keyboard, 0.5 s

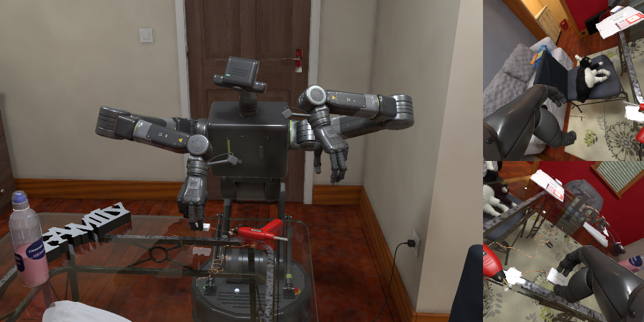R -129 633 1193, 0 100 -1, -16 -1 -99, 22, tips 15 24 125, 24 61 126, 6 61 126, -10 41 58, -22 40 53. L 239 501 1239, -1 100 0, -49 0 87, 61, tips 15 -9 124, 24 -85 125, 7 -85 125, -10 -40 66, -21 -39 60. Camera 685, 0 35 94, 100 1 0

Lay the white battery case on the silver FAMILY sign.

R> r4 x15 ring 0 0 -1 little 0 1 -1 L> a1 f1 x1 thumb 0 -2 0 index 0 2 0 middle 0 1 0
